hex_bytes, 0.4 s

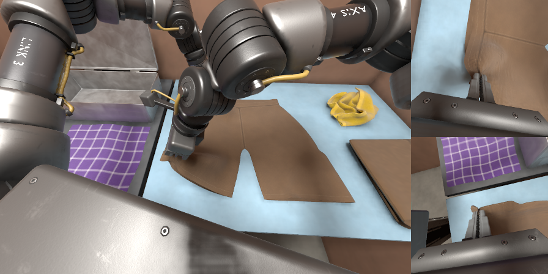R -93 337 200, -46 89 2, 5 0 100, 3. L 14 394 521, 31 95 1, -5 2 -100, 4. Base. Head 17 54. Camera 1348, 0 81 58, 100 0 0

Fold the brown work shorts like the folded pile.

7497F751180085E804FCC9967F571682479380EFB0800800800800800
